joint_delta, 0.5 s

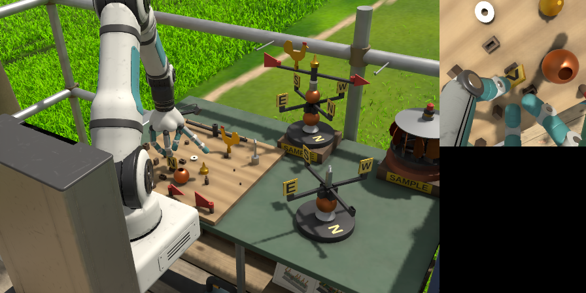R joints -31 33 108 0 38 -147, 504 261 96, 0 0 -100, -100 3 0, 20, tips 0 -18 147, 113 -37 129, 11 14 146, -10 15 147, -112 -36 130. Torso joints 652. Base. Camera -421 -590 901, 68 49 -54, 56 -83 -5

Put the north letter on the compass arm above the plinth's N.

R499532494499475496501i500500500m500501500r500500500l498500498 B500500500
